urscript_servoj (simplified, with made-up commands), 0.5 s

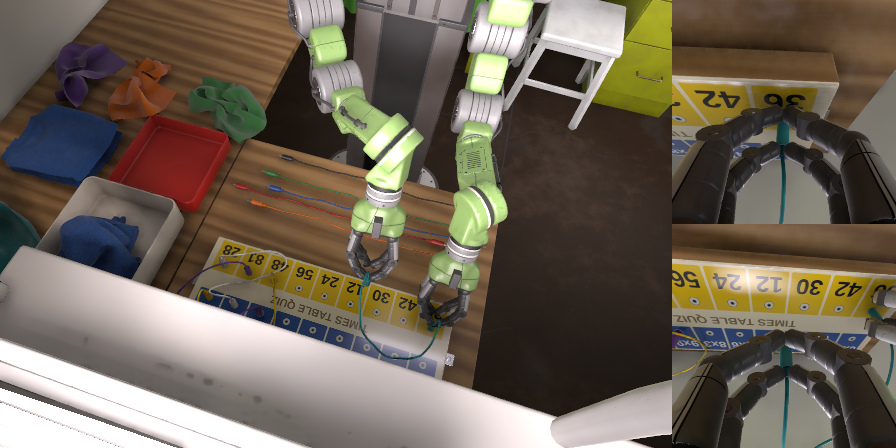R joints -35 8 45 71 125 121 73, 567 75 162, 47 5 -88, -10 100 0, 0, tips 18 -5 146, 18 7 146, -18 11 148, -18 -7 147. L joints 5 -13 42 84 155 95 57, 585 228 66, 55 -2 -84, 0 100 -2, 0, tips 18 5 146, 18 -8 146, -18 -10 146, -18 8 146. Torso joints 662. Base. Camera 911 99 942, -46 -13 -88, -30 95 2
right: servoj([-0.6119, 0.1327, 0.7834, 1.2332, 2.1819, 2.1187, 1.2717])
right: rq_move(255)
right: set_thumb([0.018, -0.005, 0.146])
right: set_index([0.018, 0.007, 0.146])
right: set_middle([-0.018, 0.011, 0.148])
right: set_ring([-0.018, -0.007, 0.147])
left: servoj([0.0937, -0.2333, 0.7333, 1.4597, 2.7096, 1.6600, 0.9908])
left: rq_move(255)
left: set_thumb([0.018, 0.005, 0.146])
left: set_index([0.018, -0.008, 0.146])
left: set_middle([-0.018, -0.010, 0.146])
left: set_ring([-0.018, 0.008, 0.146])
set_torso([0.662])
set_base([0.000, 0.000, 0.0000])

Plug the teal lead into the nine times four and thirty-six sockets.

right: servoj([-0.6107, 0.1369, 0.7827, 1.2294, 2.1821, 2.1191, 1.2707])
right: set_thumb([0.018, -0.002, 0.145])
right: set_index([0.018, 0.003, 0.144])
right: set_middle([-0.018, 0.004, 0.145])
right: set_ring([-0.018, 0.000, 0.144])
left: servoj([0.0917, -0.2206, 0.7392, 1.4438, 2.6957, 1.6920, 0.9813])
left: set_thumb([0.018, 0.003, 0.145])
left: set_index([0.018, -0.004, 0.145])
left: set_middle([-0.018, -0.004, 0.144])
left: set_ring([-0.018, 0.003, 0.144])
set_torso([0.661])
set_base([0.000, 0.000, -0.0002])
